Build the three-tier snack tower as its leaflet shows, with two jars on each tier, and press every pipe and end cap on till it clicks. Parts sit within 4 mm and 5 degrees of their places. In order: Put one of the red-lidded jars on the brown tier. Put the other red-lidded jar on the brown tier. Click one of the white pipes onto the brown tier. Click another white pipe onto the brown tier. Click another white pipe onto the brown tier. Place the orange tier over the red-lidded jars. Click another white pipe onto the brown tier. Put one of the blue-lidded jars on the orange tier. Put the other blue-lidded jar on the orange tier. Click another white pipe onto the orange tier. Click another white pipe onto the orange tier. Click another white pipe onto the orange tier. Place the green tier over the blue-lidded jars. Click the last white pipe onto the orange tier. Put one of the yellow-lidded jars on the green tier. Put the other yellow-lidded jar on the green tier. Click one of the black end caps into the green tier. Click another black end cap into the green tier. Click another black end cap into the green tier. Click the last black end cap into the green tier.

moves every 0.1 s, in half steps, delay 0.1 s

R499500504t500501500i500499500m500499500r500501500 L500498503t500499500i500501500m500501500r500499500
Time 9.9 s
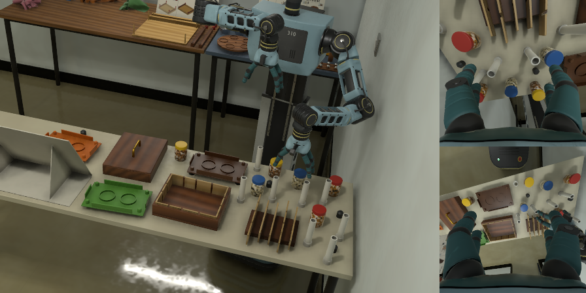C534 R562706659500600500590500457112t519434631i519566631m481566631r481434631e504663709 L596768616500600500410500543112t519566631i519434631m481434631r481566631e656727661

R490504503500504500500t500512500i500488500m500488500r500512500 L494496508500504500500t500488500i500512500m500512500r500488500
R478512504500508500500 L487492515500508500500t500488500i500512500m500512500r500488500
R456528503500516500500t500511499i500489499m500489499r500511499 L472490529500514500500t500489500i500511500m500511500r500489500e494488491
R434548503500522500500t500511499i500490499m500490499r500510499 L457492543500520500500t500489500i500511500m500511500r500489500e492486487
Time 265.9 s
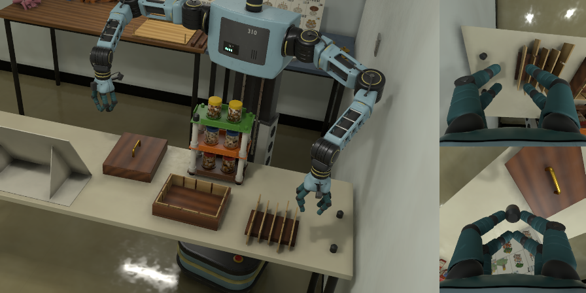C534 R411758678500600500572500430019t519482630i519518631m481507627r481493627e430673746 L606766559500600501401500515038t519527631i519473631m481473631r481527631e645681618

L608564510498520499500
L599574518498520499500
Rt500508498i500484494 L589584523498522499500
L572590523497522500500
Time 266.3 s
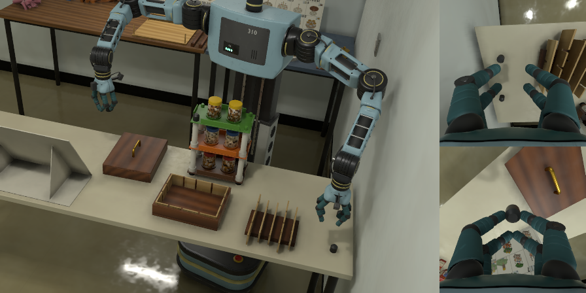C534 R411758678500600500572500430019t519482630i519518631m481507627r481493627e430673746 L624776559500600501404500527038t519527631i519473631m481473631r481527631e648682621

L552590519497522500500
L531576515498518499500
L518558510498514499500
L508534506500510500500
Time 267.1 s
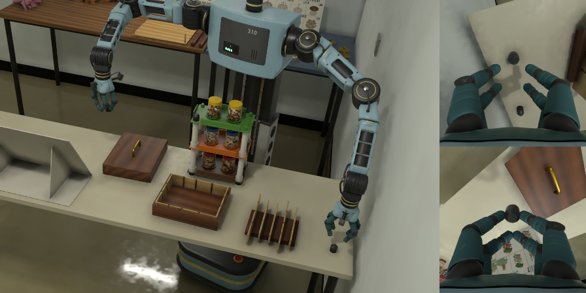C534 R411758678500600500572500430020t519482631i519517631m481507627r481493627e430673746 L635795563500600500410499543038t519527631i519473631m481473631r481527631e644690620

hold
hold
L499508502
L497522500
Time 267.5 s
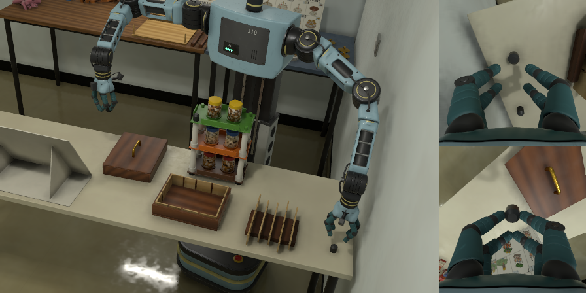C534 R411758678500600500572500430020t519482631i519517631m481507627r481493627e430673746 L635795563500600500410500543038t519527631i519473631m481473631r481527631e644690620

L497542500e470526484
L499556502
L499554502500500500500
L500544503t500494500i500507500m500506500r500494500
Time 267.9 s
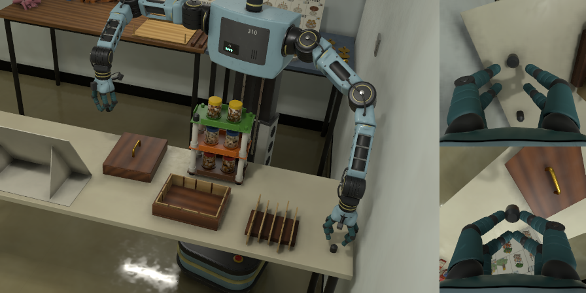C534 R411758678500600500572500430020t519482631i519517631m481507627r481493627e430673746 L634801563500600500410500543038t519527631i519473631m481473631r481527631e641693618

L500530503t500488500i500513500m500512500r500488500
Rt500510497i500485494 L500520503t500488500m500512500r500488500
Lt500497499i500505498m500505499r500495499
Lt500495498i500509496m500507497r500493497
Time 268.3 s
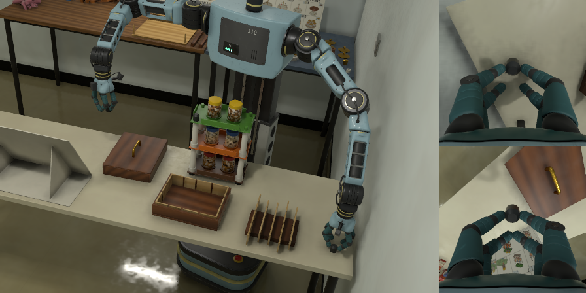C534 R411758678500600500572500430019t519482631i519517631m481507627r481493627e430673746 L634807563500600500410500543021t519518632i519481632m481483631r481517631e636699617

Lt500492496i500515493m500511495r500489495
Lt500491497
Lt500490497i500515495m500508497r500492497
hold
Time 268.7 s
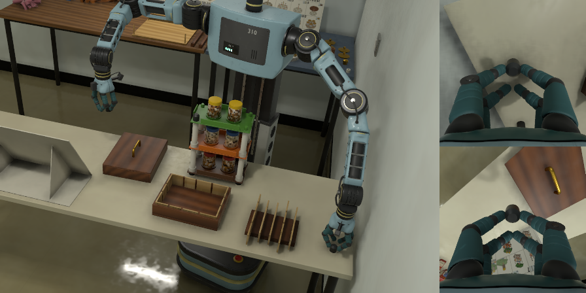C534 R411758678500600500572500430019t519482631i519518631m481507627r481493627e430673746 L634808563500600500410500543019t519518630i519483630m481492627r481508627e636699617

hold
L502484501
L502464501
L500434500
